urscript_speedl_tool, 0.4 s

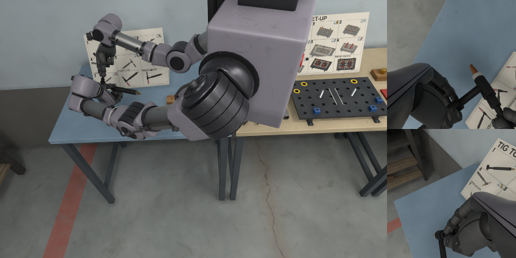R -452 681 890, -11 82 -56, -56 41 71, 0, tips 14 39 124, 21 54 125, 5 54 125, -12 43 56, -28 40 51. L -409 736 845, 31 30 90, 15 -95 27, 14, tips 16 -31 124, 22 -60 125, 5 -60 125, -12 -59 121, -30 -55 109. Base. Camera 1803, -6 78 63, 100 7 0

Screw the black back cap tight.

speedl(in_tool([-0.001, 0.000, 0.000, 0.00, 0.24, 0.66]), a=5) # right
rq_move(255) # right
set_thumb([0.000, 0.000, 0.000]) # right
set_index([0.000, 0.000, 0.000]) # right
set_middle([0.000, 0.000, 0.000]) # right
set_ring([0.000, 0.000, 0.000]) # right
set_little([0.000, 0.000, 0.000]) # right
speedl(in_tool([0.000, 0.000, 0.000, 0.00, 0.00, 0.00]), a=5) # left
rq_move(255) # left
set_thumb([0.000, 0.000, 0.000]) # left
set_index([0.000, 0.000, 0.000]) # left
set_middle([0.000, 0.000, 0.000]) # left
set_ring([0.000, 0.001, 0.000]) # left
set_little([0.000, 0.000, 0.000]) # left
set_base([0.000, 0.000, 0.000])
